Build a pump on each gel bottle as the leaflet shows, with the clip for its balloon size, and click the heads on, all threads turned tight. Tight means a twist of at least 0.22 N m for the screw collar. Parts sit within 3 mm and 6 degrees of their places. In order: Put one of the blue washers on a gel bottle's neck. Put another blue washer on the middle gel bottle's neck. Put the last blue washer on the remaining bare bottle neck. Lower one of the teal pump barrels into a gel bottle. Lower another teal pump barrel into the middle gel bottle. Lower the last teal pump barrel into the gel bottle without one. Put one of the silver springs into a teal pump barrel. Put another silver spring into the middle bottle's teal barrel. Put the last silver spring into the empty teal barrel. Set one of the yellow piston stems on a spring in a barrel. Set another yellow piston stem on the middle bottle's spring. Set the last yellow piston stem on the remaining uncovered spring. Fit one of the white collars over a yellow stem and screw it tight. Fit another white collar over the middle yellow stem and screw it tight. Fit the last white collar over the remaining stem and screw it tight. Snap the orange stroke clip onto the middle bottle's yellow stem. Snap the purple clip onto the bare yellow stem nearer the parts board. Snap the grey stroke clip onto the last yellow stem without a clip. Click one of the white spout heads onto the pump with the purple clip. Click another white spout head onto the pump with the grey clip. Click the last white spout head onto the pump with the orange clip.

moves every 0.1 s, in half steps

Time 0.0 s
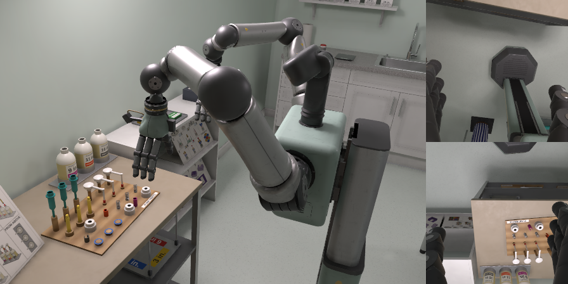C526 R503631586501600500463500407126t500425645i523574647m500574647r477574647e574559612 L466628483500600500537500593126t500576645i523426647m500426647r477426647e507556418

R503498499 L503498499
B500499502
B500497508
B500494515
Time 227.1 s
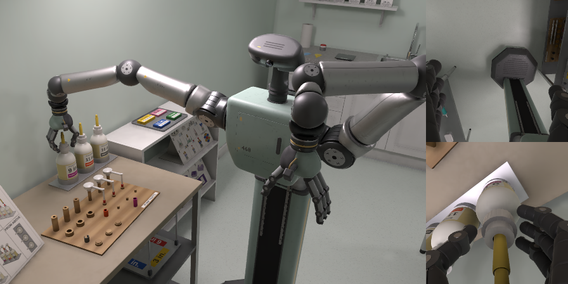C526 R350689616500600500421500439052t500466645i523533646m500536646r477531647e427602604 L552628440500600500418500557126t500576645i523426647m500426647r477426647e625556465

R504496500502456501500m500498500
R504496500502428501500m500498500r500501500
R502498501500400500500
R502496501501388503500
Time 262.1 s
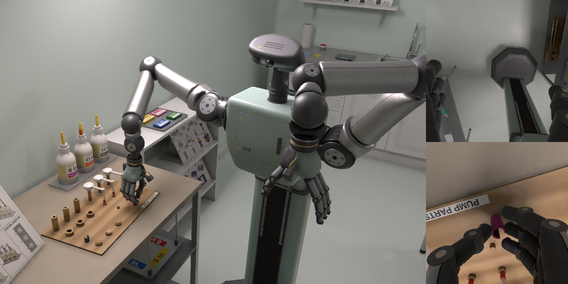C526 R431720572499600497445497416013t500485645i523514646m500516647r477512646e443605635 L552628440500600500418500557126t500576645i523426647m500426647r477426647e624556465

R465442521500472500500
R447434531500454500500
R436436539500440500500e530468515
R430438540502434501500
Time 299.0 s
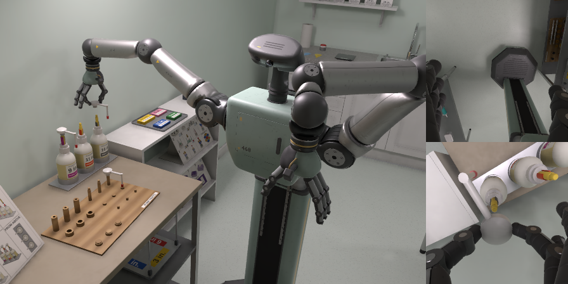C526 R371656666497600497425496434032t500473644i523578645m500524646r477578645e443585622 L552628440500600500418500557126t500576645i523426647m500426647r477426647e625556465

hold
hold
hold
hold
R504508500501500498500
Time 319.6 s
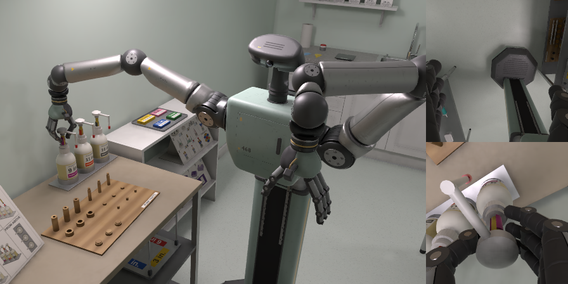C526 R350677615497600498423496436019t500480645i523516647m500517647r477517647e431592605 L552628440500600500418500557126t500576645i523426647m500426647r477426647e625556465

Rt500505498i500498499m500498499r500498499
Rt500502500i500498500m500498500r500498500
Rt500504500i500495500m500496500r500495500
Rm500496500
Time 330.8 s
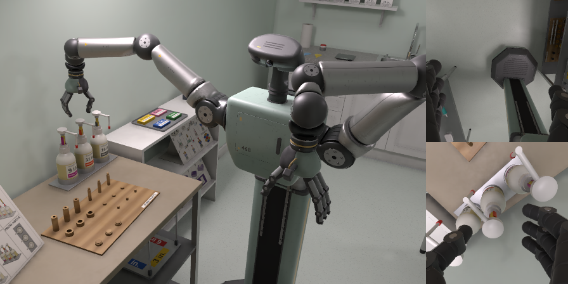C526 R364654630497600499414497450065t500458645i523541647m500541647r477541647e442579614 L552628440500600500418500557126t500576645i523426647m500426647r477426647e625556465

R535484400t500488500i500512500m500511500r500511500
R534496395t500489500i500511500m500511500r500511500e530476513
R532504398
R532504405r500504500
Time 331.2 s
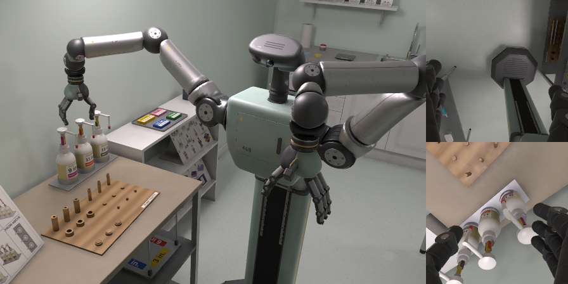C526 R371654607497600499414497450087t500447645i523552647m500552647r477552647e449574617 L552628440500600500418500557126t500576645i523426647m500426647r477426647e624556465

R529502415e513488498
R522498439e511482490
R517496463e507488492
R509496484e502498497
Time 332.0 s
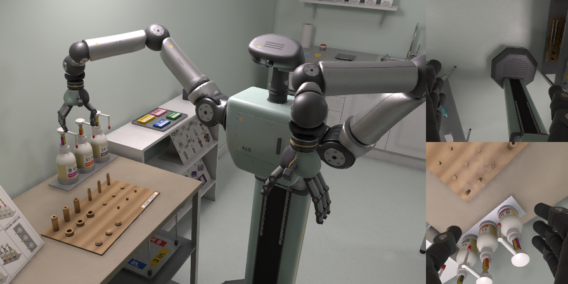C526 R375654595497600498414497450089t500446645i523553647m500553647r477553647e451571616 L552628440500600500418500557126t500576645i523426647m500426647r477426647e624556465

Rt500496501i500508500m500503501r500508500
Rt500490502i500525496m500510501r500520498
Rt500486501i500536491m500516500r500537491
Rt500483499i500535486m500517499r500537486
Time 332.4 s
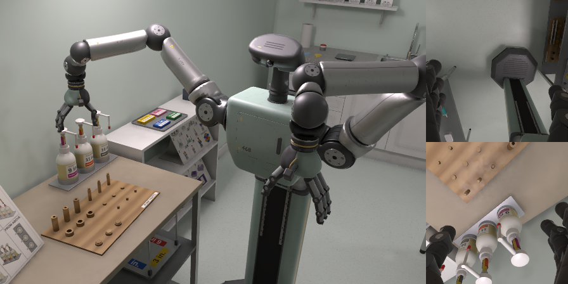C526 R375654595497600498414496449113t500435647i523583642m500566648r477582643e451571617 L552628440500600500418500557126t500576645i523426647m500426647r477426647e625556465

Rt500488499i500523488r500524488
Rt500492499i500512492r500513491
Ri500507494r500508493
Ri500505496
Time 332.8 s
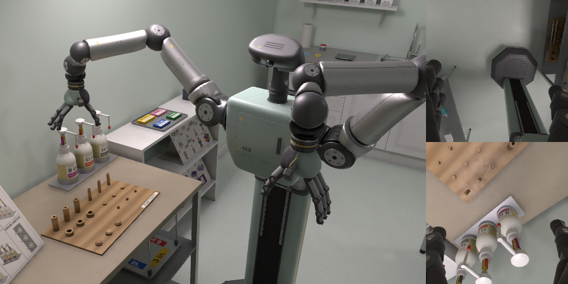C526 R375654595497600498414496449126t500425645i523600631m500574646r477600631e451571617 L552628440500600500418500557126t500576645i523426647m500426647r477426647e624556465

R502498501
R495500509
R484502516t500502500m500498500r500501500
R467506529500496500500t500505500m500494500
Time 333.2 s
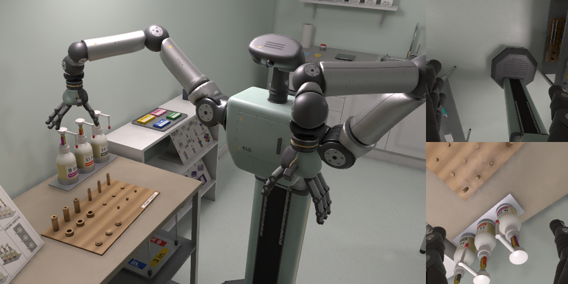C526 R372655597497600498414496449126t500426646i523603629m500573647r477603628e450572616 L552628440500600500418500557126t500576645i523426647m500426647r477426647e624556465

R451510541500492500500t500508500m500492500
R437514551500490500500t500510499m500490500
R432514557502488501500t500510499m500490500
R435514555502488501500t500508499m500490500
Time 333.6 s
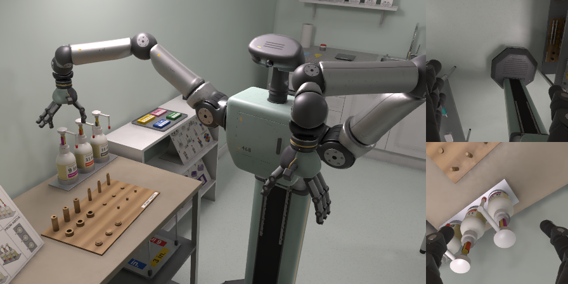C526 R358658609498600498419497442105t500437645i523603629m500560647r477603629e440577607 L552628440500600500418500557126t500576645i523426647m500426647r477426647e625556465

R444510548502490501500t500507500m500490500
R461506535499494502500t500506500m500489500
R478502522t500507500m500489500
R492498509501500503500t500507500m500489500
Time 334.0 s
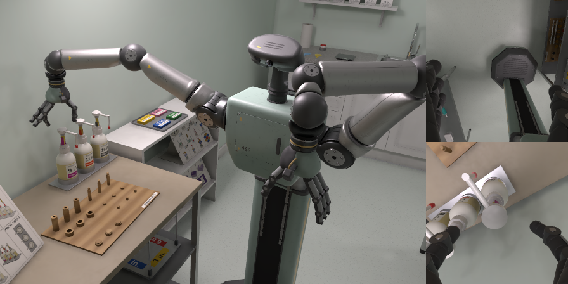C526 R349660615498600498421497439085t500444645i523603629m500547647r477603629e432586599 L552628440500600500418500557126t500576645i523426647m500426647r477426647e625556465

Rt500508500m500489500
Rt500508500m500488500
R504498500t500509500m500495500
Rt500509500m500495500
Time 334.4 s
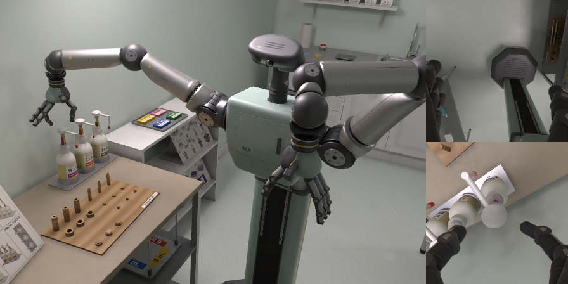C526 R349659615497600498421497439066t500453645i523603629m500537647r477603629e432586599 L552628440500600500418500557126t500576645i523426647m500426647r477426647e625556465

Rt500509500
Rt500509500
Rt500500499m500498500
Rt500503499i500498502m500493499r500498502
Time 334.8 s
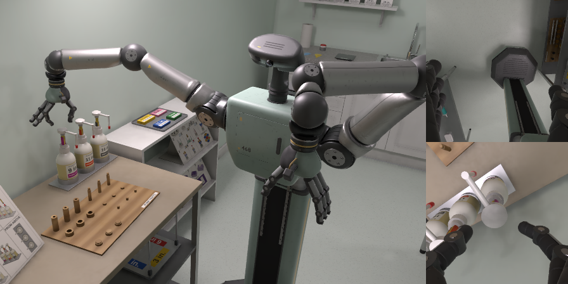C526 R349660615497600498421497439056t500460645i523603629m500534647r477603629e432586599 L552628440500600500418500557126t500576645i523426647m500426647r477426647e625556465

R504502500t500506499i500496504m500487498r500496504
R505508499t500503500i500500499m500501500r500500499
R508518498t500503500i500501498r500501499
R508530498
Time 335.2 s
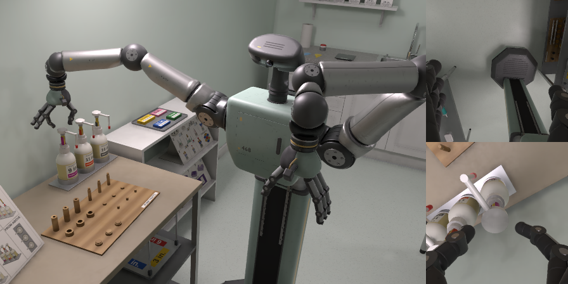C526 R350663615497600498421497439050t500463645i523601630m500532647r477602630e432587601 L552628440500600500418500557126t500576645i523426647m500426647r477426647e625556465

R505532499t500503500m500495500
R504526500t500506500m500489500
R504514500t500509500i500501500m500489500
Rt500511500m500496500
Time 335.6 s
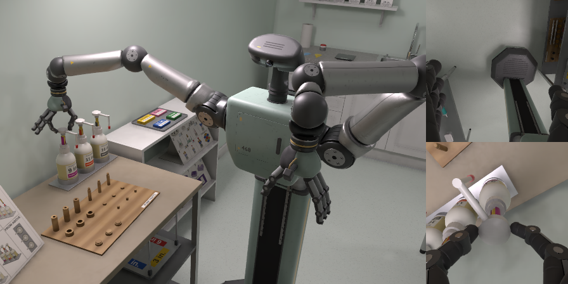C526 R350668615497600498421497439037t500469645i523603628m500524647r477602629e432588603 L552628440500600500418500557126t500576645i523426647m500426647r477426647e625556465

Rt500505500m500499500
Rt500505499i500497503m500487496r500498502
Rt500511496i500494505m500473489r500495504
Rt500518493i500494505m500465484r500494505
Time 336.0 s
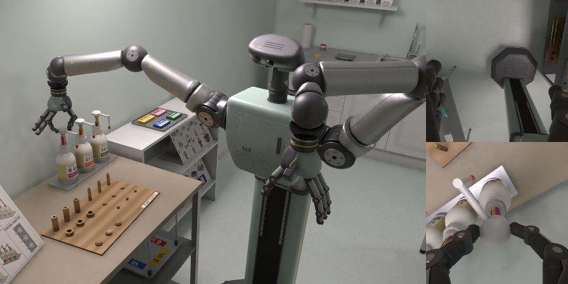C526 R350668615497600498421497439033t500470645i523599632m500521646r477599632e432588603 L552628440500600500418500557126t500576645i523426647m500426647r477426647e625556465

Rt500520493i500494505m500469486r500494505
Rt500522493i500494505m500469486r500494505
Ri500494505r500494505
Ri500493505r500494504
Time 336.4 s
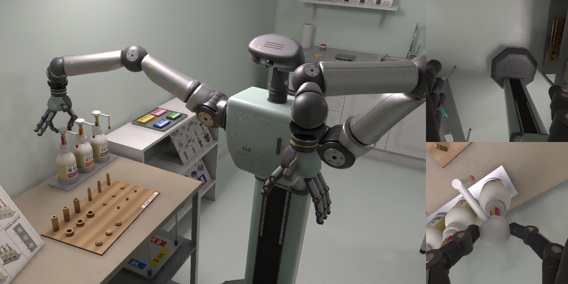C526 R350668615497600498421497439033t500471645i523593637m500521646r477592638e432588603 L552628440500600500418500557126t500576645i523426647m500426647r477426647e625556465

R502498501498500496500
R500500500495502493500r500497502
R499500502i500498501r500495503
R499500502i500498501
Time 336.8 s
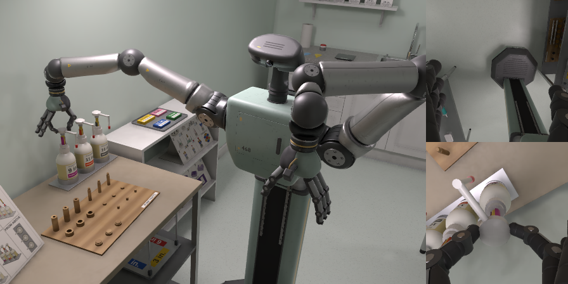C526 R350669615501600496420498439032t500471645i523588641m500521646r477587641e430591600 L552628440500600500418500557126t500576645i523426647m500426647r477426647e625556465

Ri500497502r500497502
R502498501i500496502r500498501
hold
hold
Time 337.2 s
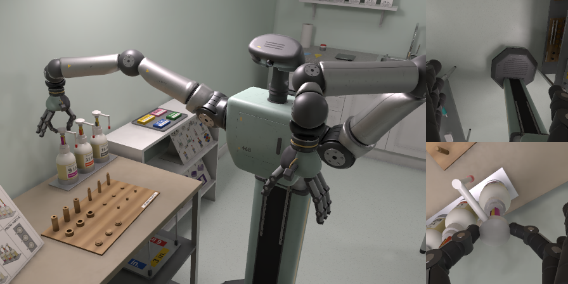C526 R349668615500600496420498439032t500471645i523584643m500521646r477584643e429592600 L552628440500600500418500557126t500576645i523426647m500426647r477426647e625556465

R503500499i500498501r500499500
Ri500497501r500498501
hold
R502498501i500497501r500497501
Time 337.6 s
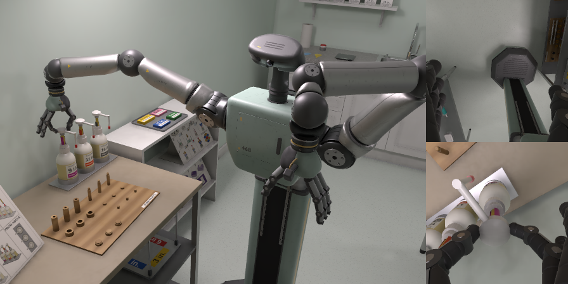C526 R349669615501600496420498439032t500471645i523580644m500521646r477582644e429592600 L552628440500600500418500557126t500576645i523426647m500426647r477426647e625556465

R499496502i500497501r500498501
R498496503
R498498503r500498501
R503500499
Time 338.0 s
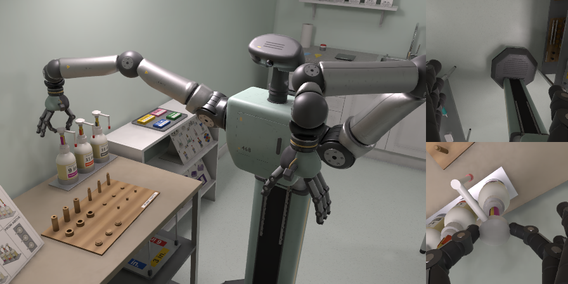C526 R348668615501600496420498439032t500470645i523578645m500521646r477580645e429593599 L552628440500600500418500557126t500576645i523426647m500426647r477426647e625556465

R509500496500500500500
R511500497t500513496m500481493r500500499
Rt500502499m500496499r500501500
Rt500499500m500500501
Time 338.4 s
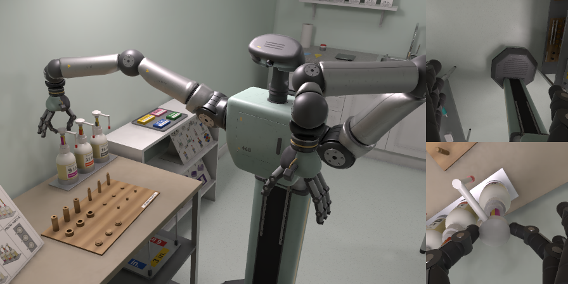C526 R349669614501600496420498439034t500470644i523578645m500522646r477579645e429592600 L552628440500600500418500557126t500576645i523426647m500426647r477426647e625556465

R504500500m500501500r500501500
Rt500499500
Rm500500499
Rt500496500m500503500
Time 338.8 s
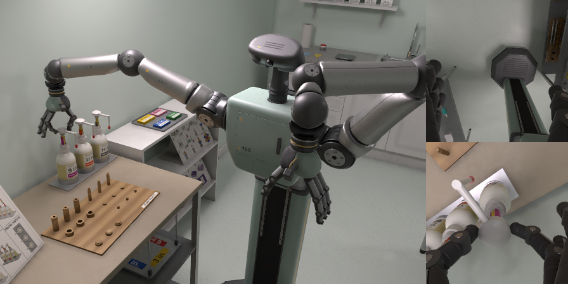C526 R350669614501600496420498439038t500468644i523578645m500524646r477580645e429592600 L552628440500600500418500557126t500576645i523426647m500426647r477426647e625556465

Rt500493500i500511494m500510500r500510494
Ri500517491m500510500r500513492
Rt500497500m500507500r500514492
R504492500t500500501i500513491r500513491
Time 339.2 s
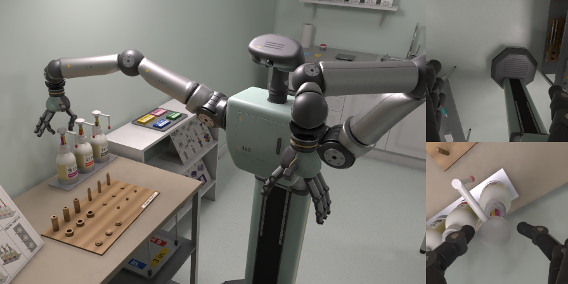C526 R350669614501600496420498439052t500463645i523594636m500533646r477593637e429592600 L552628440500600500418500557126t500576645i523426647m500426647r477426647e625556465

R504482500502500504500t500502500i500508493r500510492
R505470499503500506500t500503500i500507494r500507494
R508454498t500502500
R519446491t500497500m500504500
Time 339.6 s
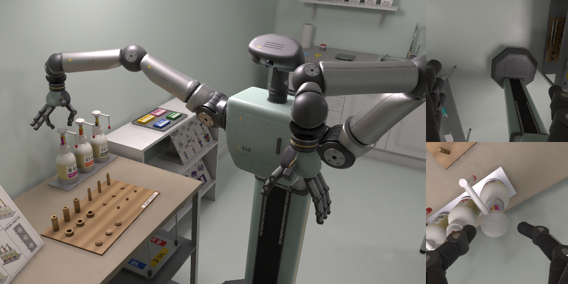C526 R350662614498600498420497439051t500465645i523602630m500533646r477602630e432587600 L552628440500600500418500557126t500576645i523426647m500426647r477426647e625556465

R540448472t500493500m500508500
R561458455t500490500m500510500
R578470446t500488500m500511500e561440547
R582484446t500488500m500511500
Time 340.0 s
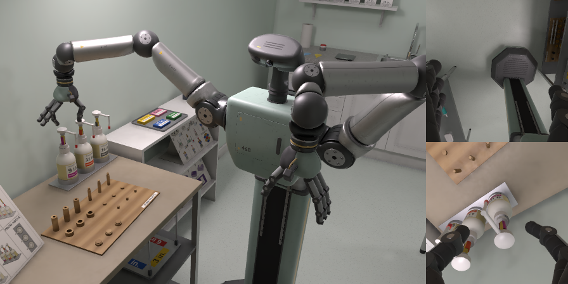C526 R364654604497600498420497440072t500454645i523602629m500545646r477602630e442575607 L552628440500600500418500557126t500576645i523426647m500426647r477426647e625556465

R575494451500500500500t500489500m500510500
R560498457
R538500471
R520498482
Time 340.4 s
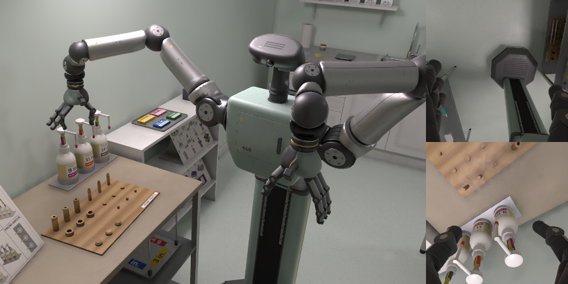C526 R375654596497600498420496440088t500446645i523602629m500552646r477602630e450571616 L552628440500600500418500557126t500576645i523426647m500426647r477426647e624556465

R510498492
hold
R506498501
hold
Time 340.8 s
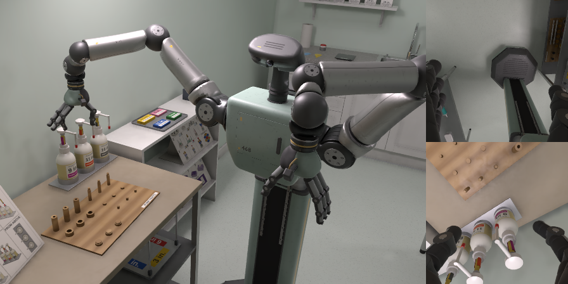C526 R375654595498600497420497440089t500446645i523602629m500553646r477602630e450571617 L552628440500600500418500557126t500576645i523426647m500426647r477426647e625556465

hold
Rt500499500m500501500
Rt500495501i500494505m500505501r500494505
Rt500489502i500484511m500510502r500485511
Rt500485501i500478514m500517500r500477514
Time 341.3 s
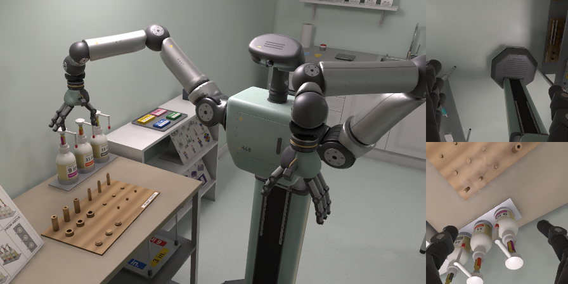C526 R375654595498600497420497440104t500438646i523592637m500561648r477593637e450571617 L552628440500600500418500557126t500576645i523426647m500426647r477426647e625556465

Rt500487500i500478512m500512500r500478512
Rm500510499
Rt500493498
Rt500495499
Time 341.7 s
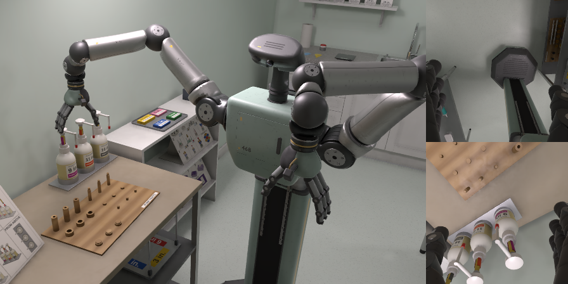C526 R375654595498600497420497440126t500428646i523575646m500573647r477575646e450571617 L552628440500600500418500557126t500576645i523426647m500426647r477426647e625556465

Rm500501500
R501498505
R498498515502500501500
R492502533t500503500i500496501m500497500r500496501
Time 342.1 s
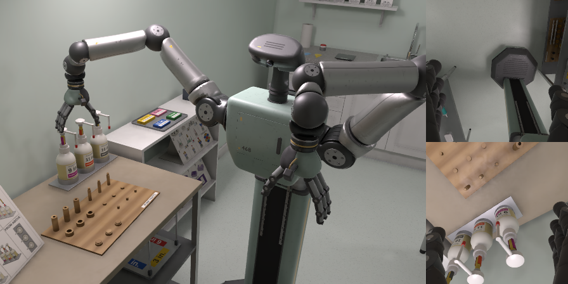C526 R374654597498600498420497440126t500424645i523574646m500574647r477575646e450571617 L552628440500600500418500557126t500576645i523426647m500426647r477426647e625556465

R485504556502498501500t500507500i500493501m500494500r500492501
R481508577500496500500t500509500i500490500m500491500r500490500
R475510590499496502500t500510500i500489500m500490500r500490500
R473510598499496502500t500509499i500490499m500490499r500490499
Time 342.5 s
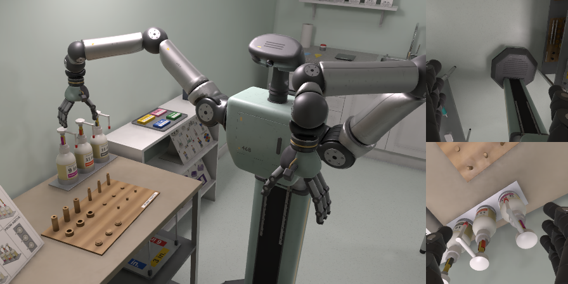C526 R370656612497600498422497438112t500434645i523563647m500564647r477564647e449574618 L552628440500600500418500557126t500576645i523426647m500426647r477426647e625556465

R472508599500496500500t500508500i500490500m500490500r500490500
R472510595502494501500t500506500i500490500m500490500r500489500
R476508588t500506500i500489500m500489500r500489500
R482506575502498501500t500507500i500489500m500488500r500489500
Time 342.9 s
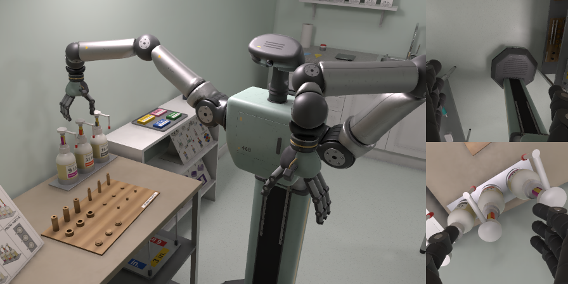C526 R363659635497600498424497435089t500443646i523549647m500550647r477549647e442580615 L552628440500600500418500557126t500576645i523426647m500426647r477426647e625556465

R487504550t500508499i500489500m500489500r500489500
R494502529t500508499i500489500m500489500r500489500
R500500512t500509500i500495500m500495500r500495500
Rt500510500i500495500m500495500r500495500
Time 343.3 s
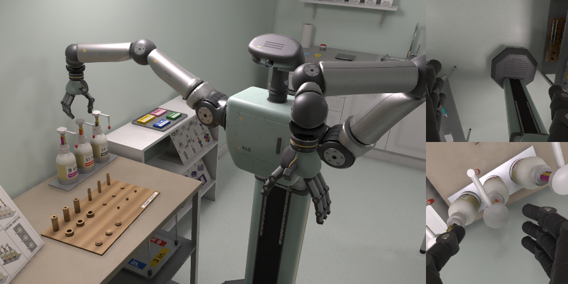C526 R361660641497600498424497435070t500452645i523539647m500539647r477539647e439584614 L552628440500600500418500557126t500576645i523426647m500426647r477426647e625556465

Rt500510500i500496500m500496500r500496500
Rt500510500
Rt500503500i500496500m500496500r500496500
Ri500499500m500499500r500499500
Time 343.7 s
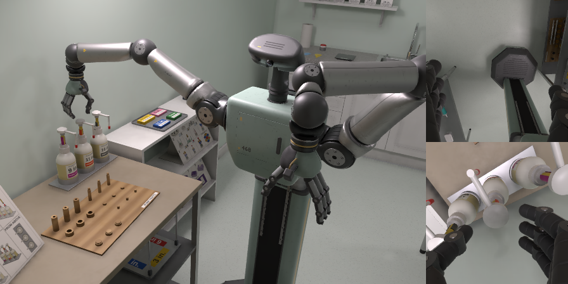C526 R361660641497600498424497435057t500460645i523535647m500535647r477534647e439584614 L552628440500600500418500557126t500576645i523426647m500426647r477426647e625556465

R504500500t500502500
R508510498500498500500t500505499i500498499m500498499r500498499
R511526497t500511498i500495499m500495499r500495499
R508544498t500502500i500501500m500501500r500501500
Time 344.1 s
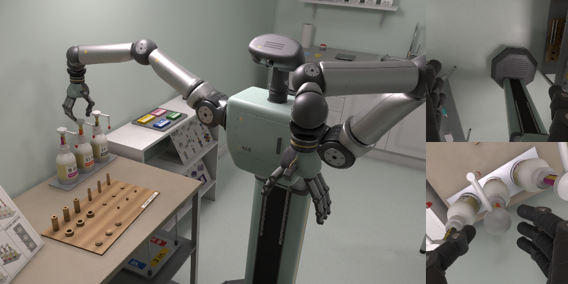C526 R362664640497600498425497434048t500466644i523532646m500532646r477532646e439585616 L552628440500600500418500557126t500576645i523426647m500426647r477426647e625556465

R504556500
R504558500
R503554499t500502500i500498500m500498500r500498500
R503540499t500506500i500493500m500493500r500493500
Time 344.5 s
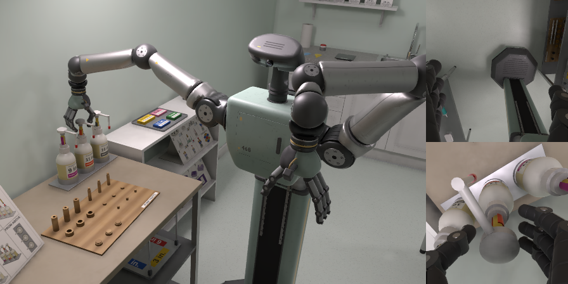C526 R362677640498600498425497434051t500465645i523533647m500534647r477533647e439590620 L552628440500600500418500557126t500576645i523426647m500426647r477426647e625556465

R504524500t500510500i500490500m500490500r500490500
R504508500499500502500t500512500i500489500m500489500r500489500
Rt500512500i500488500m500488500r500488500
Rt500512500i500488500m500488500r500488500
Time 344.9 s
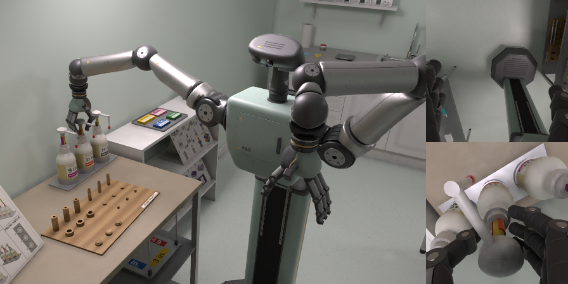C526 R362679640497600498425496434025t500477645i523520647m500520647r477520647e439592622 L552628440500600500418500557126t500576645i523426647m500426647r477426647e625556465

Rt500502500i500499500m500499500r500499500
Rt500505498i500498499m500498499r500498499
Rt500502500i500497500m500497500r500497500
Rt500504500i500495500
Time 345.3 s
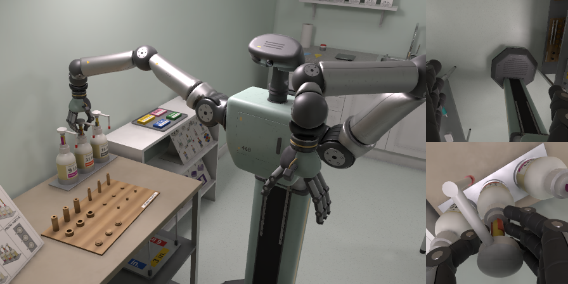C526 R362679640497600498425496434016t500482644i523516647m500516646r477516646e439592622 L552628440500600500418500557126t500576645i523426647m500426647r477426647e625556465

Ri500496500m500496500r500496500
Rt500501500i500499500m500499500r500499500
Rt500502499i500499499m500498499r500499499
Rm500499499
